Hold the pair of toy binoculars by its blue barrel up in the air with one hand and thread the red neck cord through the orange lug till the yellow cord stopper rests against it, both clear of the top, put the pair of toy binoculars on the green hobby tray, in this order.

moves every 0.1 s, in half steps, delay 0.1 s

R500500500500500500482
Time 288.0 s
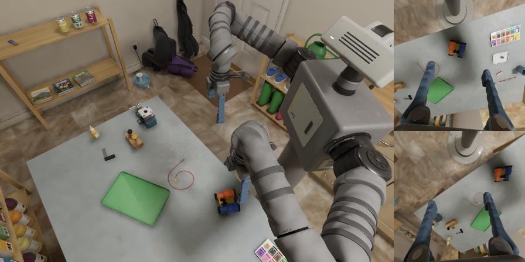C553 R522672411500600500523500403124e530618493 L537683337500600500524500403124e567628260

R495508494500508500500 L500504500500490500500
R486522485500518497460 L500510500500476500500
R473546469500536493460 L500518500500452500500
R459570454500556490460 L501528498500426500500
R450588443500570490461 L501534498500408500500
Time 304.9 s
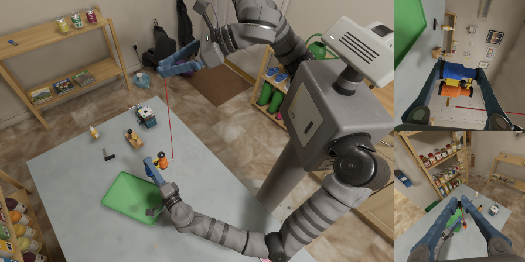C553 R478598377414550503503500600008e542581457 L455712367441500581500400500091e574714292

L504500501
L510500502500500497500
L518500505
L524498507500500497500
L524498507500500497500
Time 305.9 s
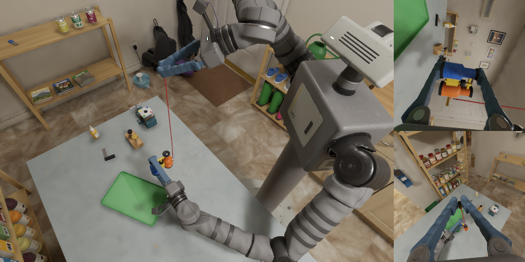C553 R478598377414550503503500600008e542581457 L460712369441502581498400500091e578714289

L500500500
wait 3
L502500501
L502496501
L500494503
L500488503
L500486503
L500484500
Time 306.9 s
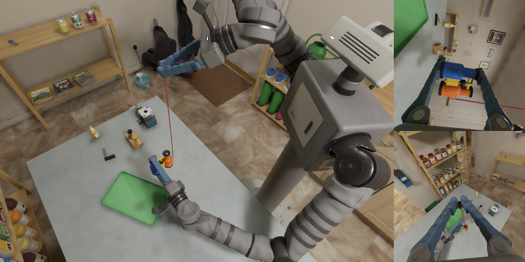C553 R478598377414550503503500600008e542581457 L460711369441502581498400500091e577714288

L500484500
L500480500
L502474501502500501500
L502468501500500503500
L502464504501500506500
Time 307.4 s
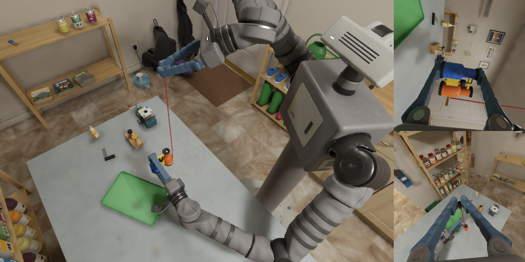C553 R478598377414550503503500600008e542581457 L460707369441501581498400500091e577712287

L503462510
L505458513
L505454511
L503448507
L498446503
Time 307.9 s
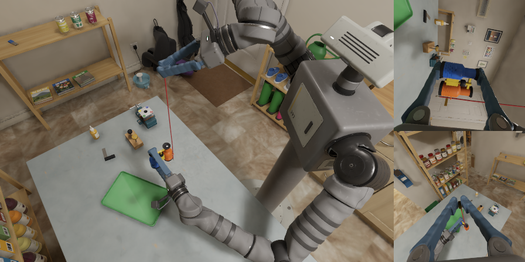C553 R478598377414550503503500600008e542581457 L461698371441500580500400500091e575709284

L492446504
L485458504
L481472503
L484484501
hold
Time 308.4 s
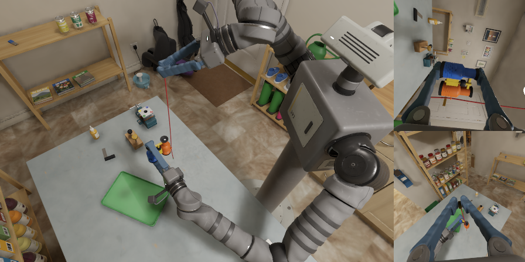C553 R478598377414550503503500600008e542581457 L459689372441500581500400500091e570704282

hold
hold
hold
hold
hold
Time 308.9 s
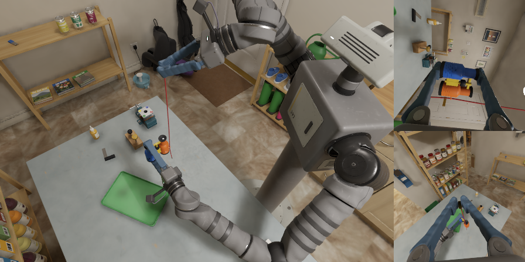C553 R478598377414550503503500600008e542581457 L458689372441500580500400500091e570704282

hold
hold
hold
hold
hold
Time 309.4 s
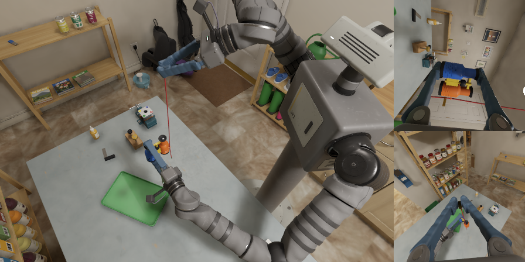C553 R478598377414550503503500600008e542581457 L458689372441500580500400500091e570704282

hold
R500506500 L503490500
R500512500 L503476500
R500522500 L507454497
R500530500 L508434499
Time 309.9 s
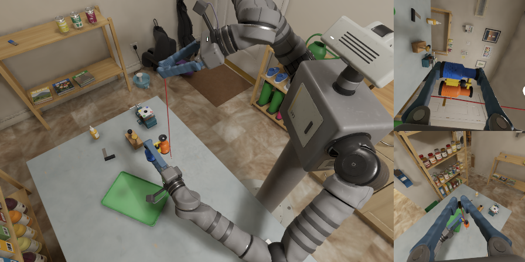C553 R478599377414550503503500600008e542582457 L458687372441500580500400500091e570702281

R500534500 L508412499e481454472
R502536501e497504505 L506396499
R502538501e502498504 L503386500
R503538500e502498504 L502382501
R506538499 L500380500
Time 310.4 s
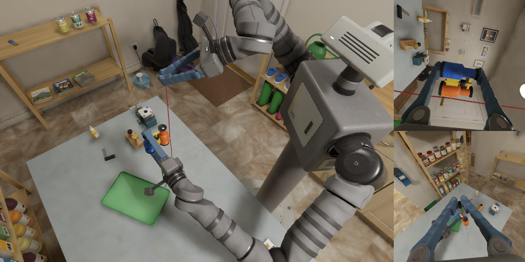C553 R478606377413550503503500600008e541583458 L459667371441500580500400500091e564690275

R508538499 L502380501
R513538499 L501380498
R514538498 L500382500
R514540498 L500394500
R508542499 L500408500
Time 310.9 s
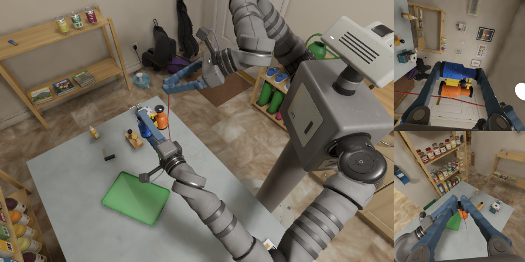C553 R480614377413550503503500600008e540584458 L460642372441500580500400500091e558676273

R503542500 L500428500
R497540500e494508498 L500444500
R494536501e498502499 L500460500
R494532501e501498498 L500472500
R494524501 L500484500
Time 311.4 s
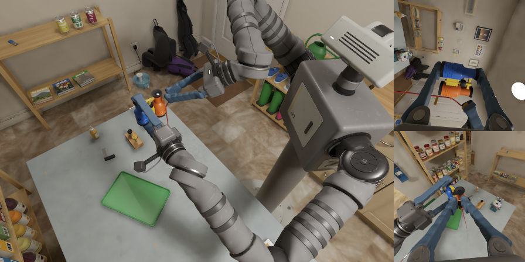C553 R480623377413550503503500600008e539586458 L460629372441500581500400500091e555669273

R494518501
hold
hold
hold
hold
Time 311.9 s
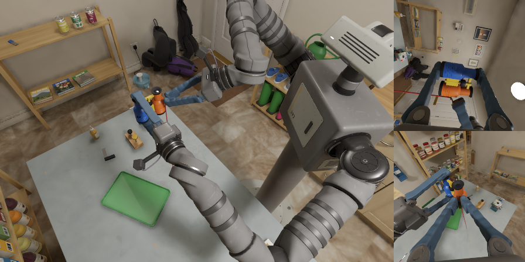C553 R480626377413550503503500600008e538586458 L460627372441500580500400500091e554669273

hold
hold
hold
R500500500500500500518
hold
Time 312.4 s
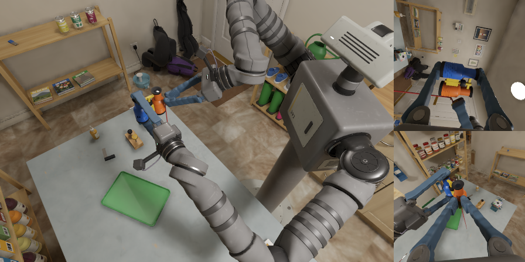C553 R480626377414550503503500600008e538586458 L460627372441500580500400500091e554669273

hold
hold
hold
hold
R506500499
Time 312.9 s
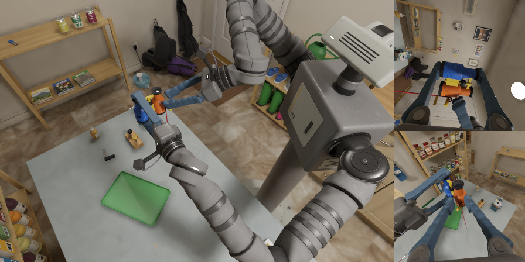C553 R480626377414550503503500600026e538586458 L460627372441500580500400500091e554669273

R517498500
R534500500
R558506501500496500500
R570524505500488500500
R570558515501476498500
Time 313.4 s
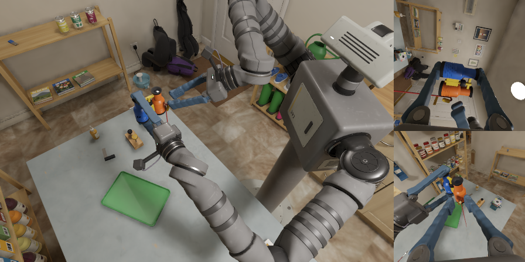C553 R486626377413550501502500600026e540584459 L460627372441500581500400500091e554669273

R555594526501462496500
R531622532502450494500
R514638536501442491500
R500646534503438492500
R491648533503438492500
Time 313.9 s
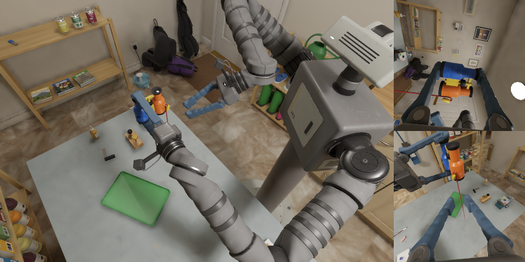C553 R494647382418553476471499596026e532603482 L460627372441500580500400500091e554669273

R485650531503436492500e509660648
R479650530503436492503e530652638
R477650526503436492503e542632617
R473650520503436495506e541608587
R468652514503434495500e530574555
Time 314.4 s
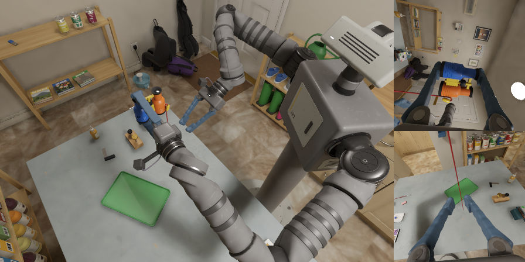C553 R491679388440558445432499573026e537633508 L460627372441500580500400500091e554669273

R465648508503438495505e509542519
R463640496502446497500e484516484
R464632485501456498500
R466626472500468500500
R466614462502478501500e447528426
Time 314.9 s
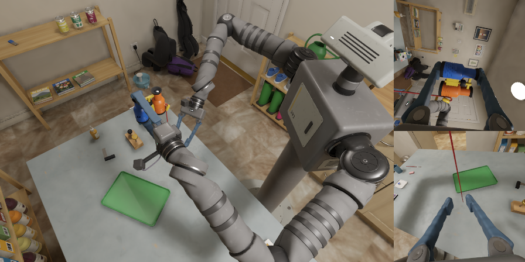C553 R485709387468561427408500540034e533638505 L460627372441500580500400500091e554669273

R471592451502486501500e455554435
R476566447e467558445
R482540453e477546460
R487524466
R491512481
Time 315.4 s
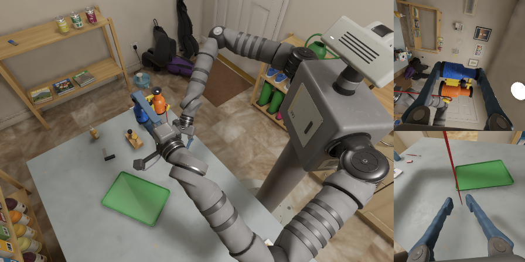C553 R480725378475561425405500532034e526647494 L460627372441500580500400500091e554669273

R496506492
hold
hold
hold
hold
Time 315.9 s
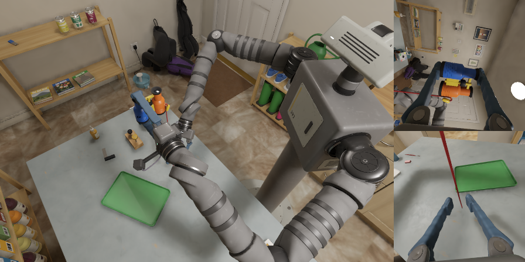C553 R479726376474561425405500532034e526648493 L460627372441500580500400500091e554669273

hold
R500500500500500500466
hold
hold
hold
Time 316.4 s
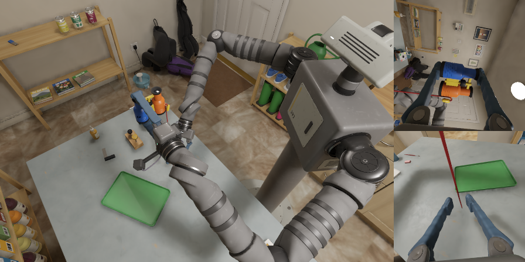C553 R479726376474561425405500532019e526648493 L460627372441500580500400500091e554669273

hold
hold
hold
R500504500
R500508500
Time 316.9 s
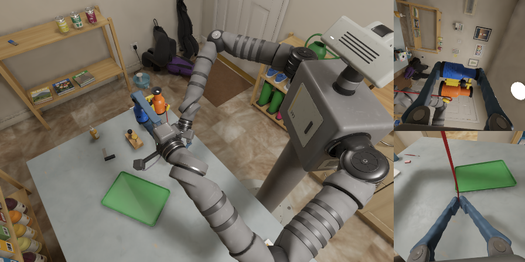C553 R479726376474561425405500532000e526648493 L460627372441500580500400500091e554669273

R500512500
R500514500
R500516500
R500516500
R500516500
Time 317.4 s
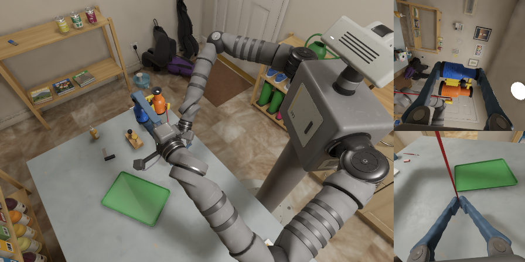C553 R479729376474561425405500532000e525650492 L460627372441500580500400500091e554669273

R500514500
R500514500
R500514500
R500516500
R500516500
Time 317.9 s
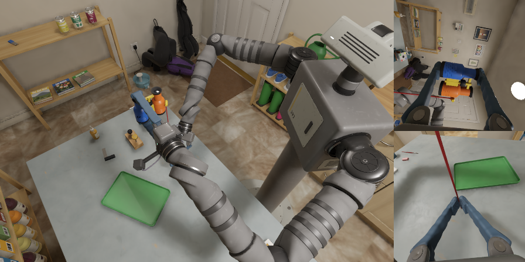C553 R479732376474561425405500532000e525652492 L460628372441500580501400500091e554669273

R500498500 L500500500
hold
L500498500501500498500
hold
hold
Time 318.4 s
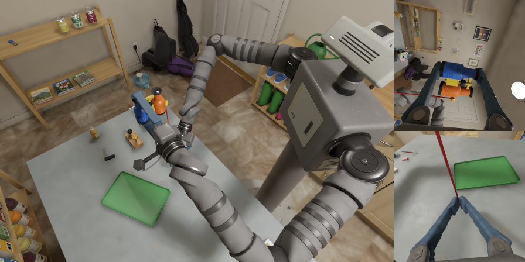C553 R479732376474561425405500532000e525652492 L460628372441500580501400500091e555669273

hold
hold
hold
R500502503
R504502515503500500500 L498504496494502498500
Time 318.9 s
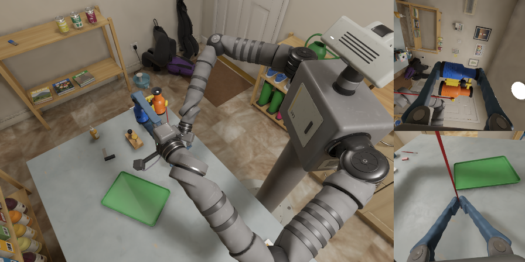C553 R479732376474561425405500532000e525652492 L460628372441500580501400500091e554669273

R509502529507500497500 L495508494490502498500
R513502544511500495500 L492514490482504495500
R518504554513500495500 L491520489477506494500
R521504564516500494500 L489526488472508495500
R526506574517500493500e519460535 L488532486467508494500
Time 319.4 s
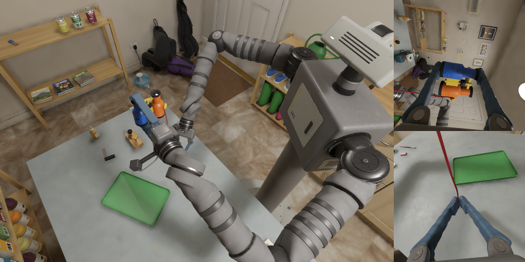C553 R481732384475566429405500533000e528648497 L458630370443509582499401511091e553664272

R527504580520500492500 L487540484464510492500
R530506587523500492500 L485548480460510491500
R530506589523500492500e531476546 L483556479458510490500
R531508592526500491500e534484548 L483564479455510491500
R531508592526500491500e536488547 L483576476452512491500
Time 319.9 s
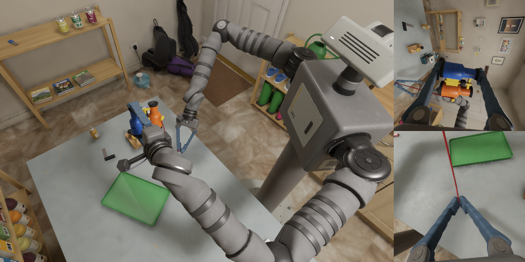C553 R487733401479577440406500533000e534641506 L455640366450534580496407537091e550654274

R531506592527500490500e533490543 L481588475451512490500
R529506591528500488500e529486535 L482600473449512489500
R527506587530500489500e525490530 L481610475449512489500
R524508580530500489500e520492521 L482622473448512491500
R520508573530500489500e512488511 L482632473448512491500
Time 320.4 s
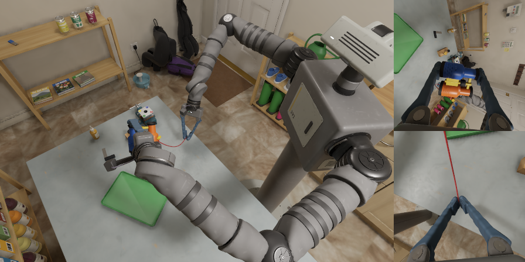C553 R493735420485589456406500533000e540639514 L451660361460563566495426567091e545646280

R519508564530500489500e502484501 L483640471448512491500
R515508555529500491500e496486495 L483646471449512489500
R512506545529500491500e491492489 L483648471451512490500
R509506536529500491500e482492480 L485648472451510490500
R504506525526500491500e475488470 L488648472452510491500
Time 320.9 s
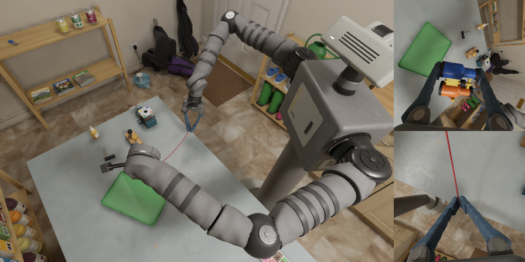C553 R497736433491596475406500533000e540637513 L448690356471586542498455589091e539645290

R503506517526502491500 L488644472456510493500
R499506509523502492500 L490636473459510493500
R499504502522500493500 L488628475463510494500
R497504498519500494500 L490616479466508493500
R496504495516500494500 L491604481469506495500
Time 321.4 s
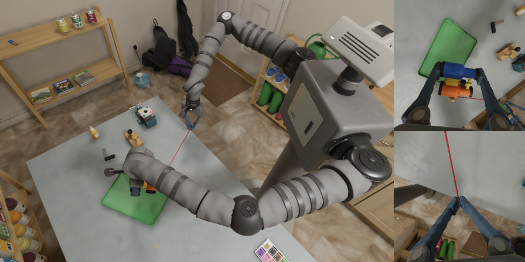C553 R497738435497600491406500534000e534633505 L445719350478596517504484599091e534651304

R496504492513500495500 L493588483475506497500
R496502492512500496500 L495570487480504498500
L497544490487504498500
R500500497
hold
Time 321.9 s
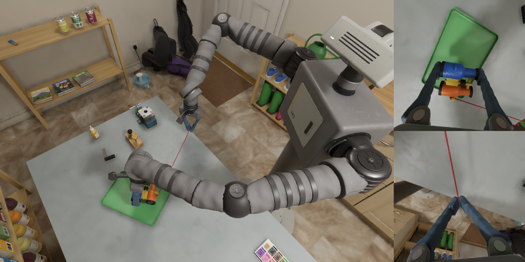C553 R496738434500600500406500534000e530632498 L444735347481598502507499600091e532656314

hold
hold
hold
R501506496 L501504496500506503500
R501512491500502500500 L501510491500512503508
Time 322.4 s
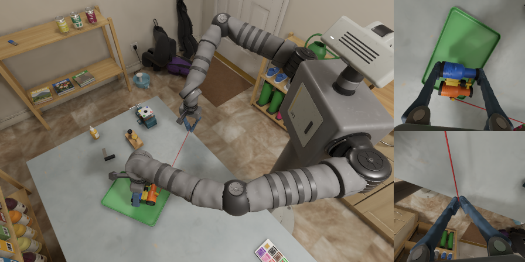C553 R496738434500600500406500534000e530632498 L444736347481598502507500600091e532656313

R501522484 L502522487501522506500
R502530477500504500500 L501530484501528506500
R504536473500504500500 L500536486499524504500
R507538473500504500500 L498536489499516504500
R505532479500504500500 L496534495
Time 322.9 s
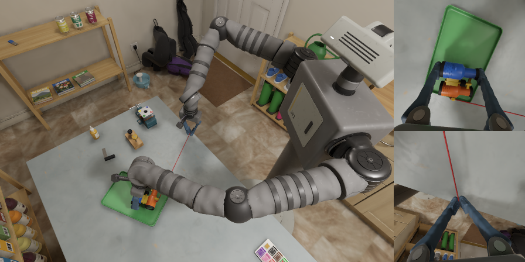C553 R496743429500600500407500536000e527636494 L444741345478597505521500598092e533660309

R503526485 L494532498
R501514491 L493526500
L493520503500502500500
hold
hold
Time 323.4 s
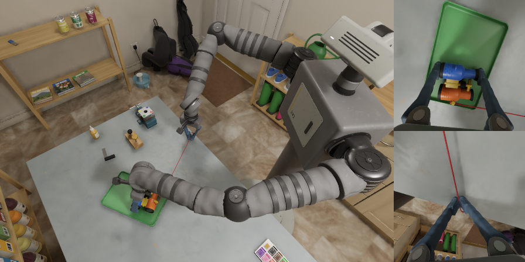C553 R497747427500600501407500537000e525638492 L443746345478597505524500597092e533663312

hold
hold
L500504500500500500490
R502502504
R504502508
